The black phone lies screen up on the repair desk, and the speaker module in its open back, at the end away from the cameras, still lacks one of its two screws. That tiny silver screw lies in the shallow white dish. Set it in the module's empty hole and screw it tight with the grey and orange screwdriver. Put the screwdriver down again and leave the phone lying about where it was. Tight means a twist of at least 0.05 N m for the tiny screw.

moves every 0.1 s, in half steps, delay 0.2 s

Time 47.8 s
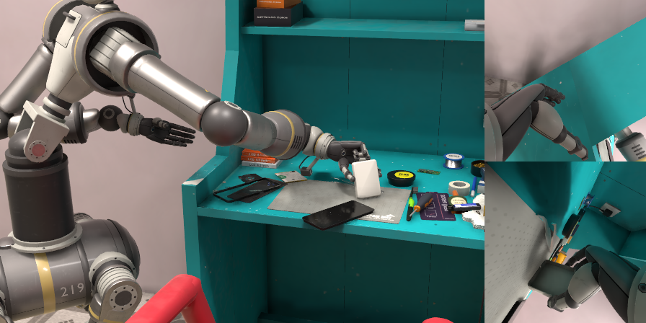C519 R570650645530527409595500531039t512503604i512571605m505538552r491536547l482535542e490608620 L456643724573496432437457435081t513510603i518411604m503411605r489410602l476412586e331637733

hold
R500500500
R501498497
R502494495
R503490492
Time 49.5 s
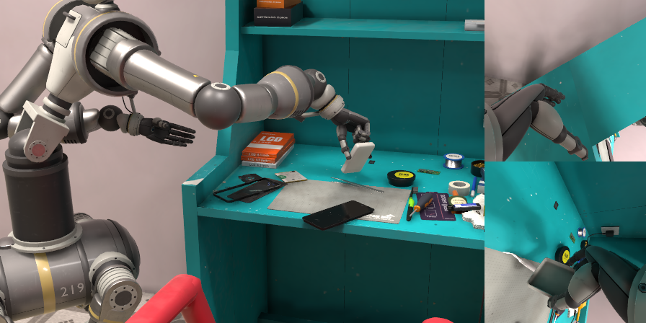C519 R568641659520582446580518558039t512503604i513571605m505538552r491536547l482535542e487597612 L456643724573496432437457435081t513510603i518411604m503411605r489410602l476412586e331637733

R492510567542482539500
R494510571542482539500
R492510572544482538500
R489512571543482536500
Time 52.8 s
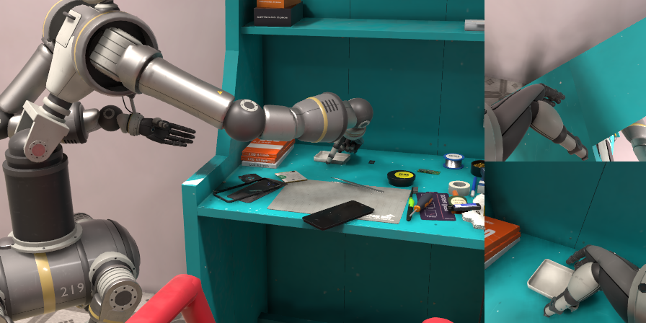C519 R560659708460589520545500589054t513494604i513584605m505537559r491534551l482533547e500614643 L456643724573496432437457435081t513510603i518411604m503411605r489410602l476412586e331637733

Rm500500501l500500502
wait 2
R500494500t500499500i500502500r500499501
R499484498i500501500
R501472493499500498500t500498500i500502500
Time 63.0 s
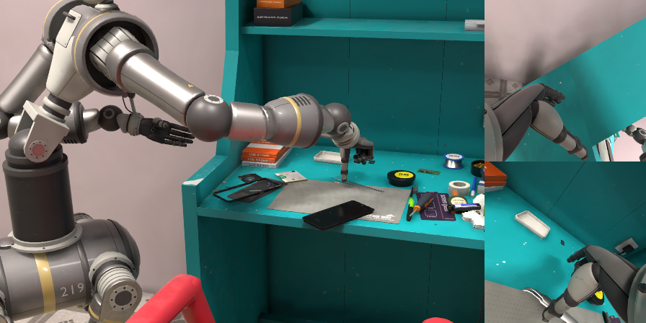C519 R567655669508599511560486579061t512489603i513589604m505536562r492534555l482533550e483602610 L456643724573496432437457435081t513510603i518411604m503411605r489410602l476412586e331637733

R505512506
R505506506
R505500504
R502496504
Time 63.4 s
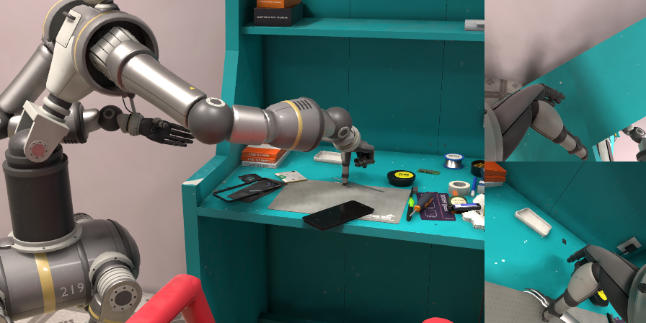C519 R568658670508599511560486579061t512489603i513589604m505536562r492534555l482533550e483604611 L456643724573496432437457435081t513510603i518411604m503411605r489410602l476412586e331637733

R502494504
R503494505
R503494505
R505496504
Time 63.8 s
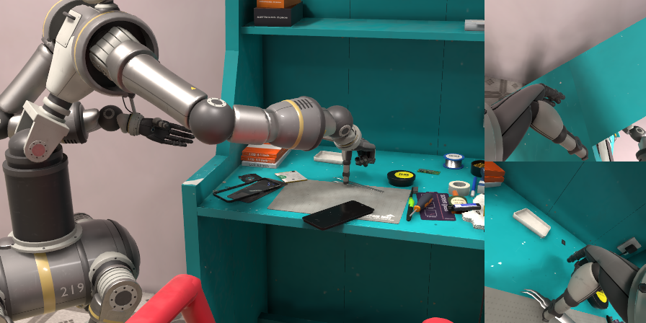C519 R568657671508599511560486579061t512489603i513589604m505536562r492534555l482533550e484604612 L456643724573496432437457435081t513510603i518411604m503411605r489410602l476412586e331637733

R505496504
R505498504
R503498505
R503498505
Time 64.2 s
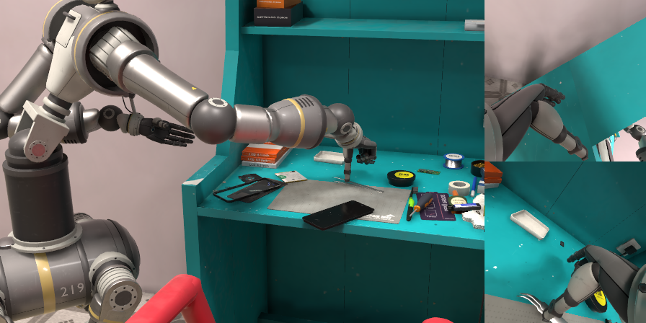C519 R569656672508599511560486579061t512489603i513589604m505536562r492534555l482533550e485605613 L456643724573496432437457435081t513510603i518411604m503411605r489410602l476412586e331637733

R505500504
R505500504
R502498504
R499490498
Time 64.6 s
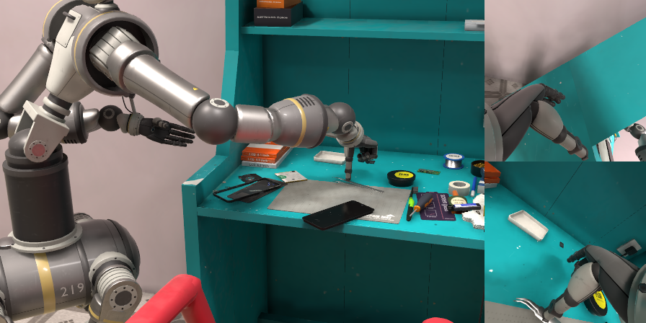C519 R570656673508599511560486579061t512489603i513589604m505536562r492534555l482533550e486605614 L456643724573496432437457435081t513510603i518411604m503411605r489410602l476412586e331637733

R495484494
R492480488
R491480487
R494486492
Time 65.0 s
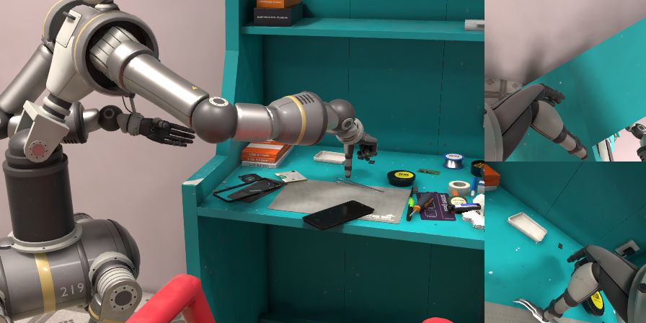C519 R569653672508599511560486579061t512489603i513589604m505536562r492534555l482533550e485604613 L456643724573496432437457435081t513510603i518411604m503411605r489410602l476412586e331637733

hold
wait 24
R500502500
R502512495
R504522491
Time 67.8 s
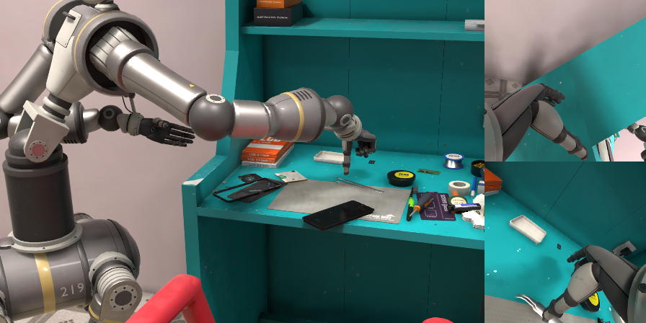C519 R568651671508599511560486579061t512489603i513589604m505536562r492534555l482533550e484602611 L456643724573496432437457435081t513510603i518411604m503411605r489410602l476412586e331637733

R504528491
R504526495
R504518500
R504512503
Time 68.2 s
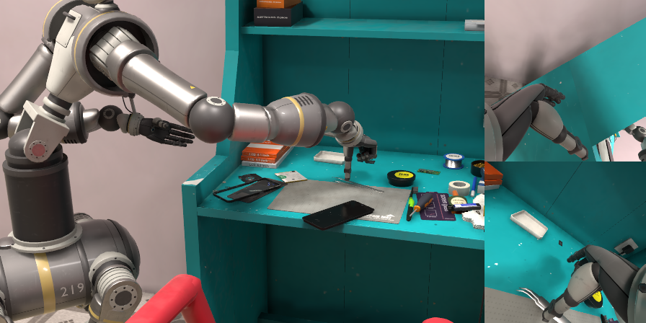C519 R569656669508599511560486579061t512489603i513589604m505536562r492534555l482533550e484605612 L456643724573496432437457435081t513510603i518411604m503411605r489410602l476412586e331637733

R505504504
R505500504e504494503
R504496503
R504494503
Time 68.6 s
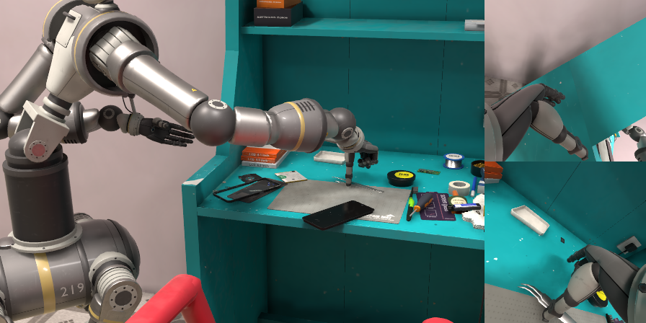C519 R570658670508599511560486579061t512489603i513589604m505536562r492534555l482533550e485606613 L456643724573496432437457435081t513510603i518411604m503411605r489410602l476412586e331637733

R502496504
R503496505
R505496504
R505498504
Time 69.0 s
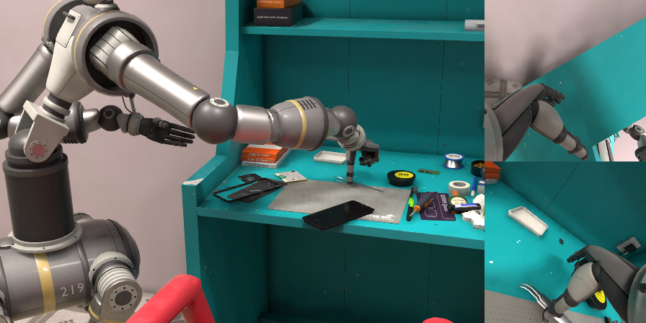C519 R571657671508599511560486579061t512489603i513589604m505536562r492534555l482533550e486605614 L456643724573496432437457435081t513510603i518411604m503411605r489410602l476412586e331637733

R502498504
R502498504
hold
R501500502
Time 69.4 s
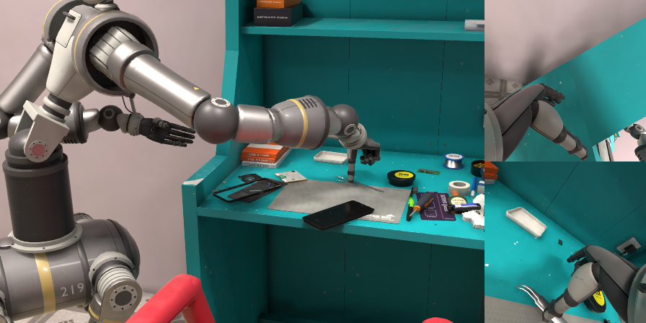C519 R571656671508599511560486579061t512489603i513589604m505536562r492534555l482533550e486605614 L456643724573496432437457435081t513510603i518411604m503411605r489410602l476412586e331637733

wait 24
R498498501
R498494501
R499494507
R498494514
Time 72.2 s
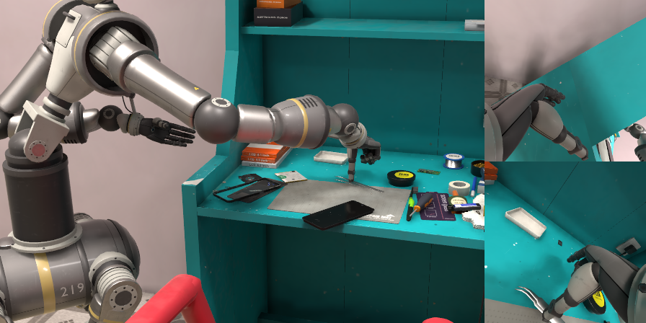C519 R571656672508599511560486579061t512489603i513589604m505536562r492534555l482533550e486605614 L456643724573496432437457435081t513510603i518411604m503411605r489410602l476412586e331637733

R499494516
R500494513
hold
R499500503
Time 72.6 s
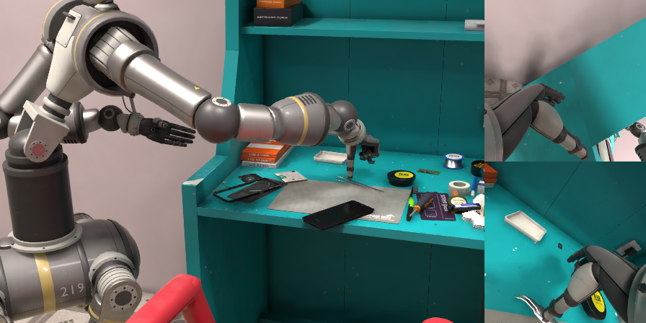C519 R571654674508599511560486579061t512489603i513589604m505536562r492534555l482533550e487605615 L456643724573496432437457435081t513510603i518411604m503411605r489410602l476412586e331637733

hold
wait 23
R498500496498502501500
R486498482492504506500
R473494464485506514500
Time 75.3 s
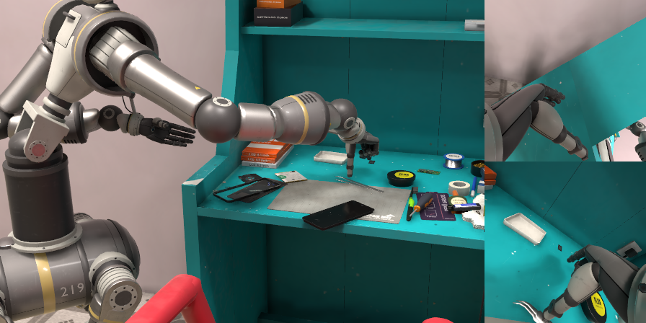C519 R571654675508599511560486579061t512489603i513589604m505536562r492534555l482533550e487605615 L456643724573496432437457435081t513510603i518411604m503411605r489410602l476412586e331637733

R464492451478508518500
R458492445475508522500
R457492443473508523500
R461494446475508522500
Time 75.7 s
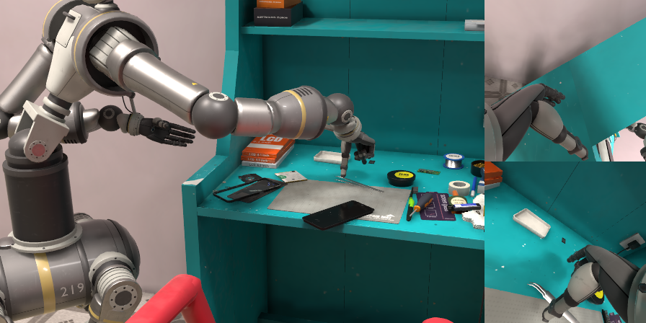C519 R566653668500600500564500577061t512489603i513589604m505536562r492534555l482533550e485601611 L456643724573496432437457435081t513510603i518411604m503411605r489410602l476412586e331637733

R475502464483506515500
R487512484491502509500
R495516494
R499512498
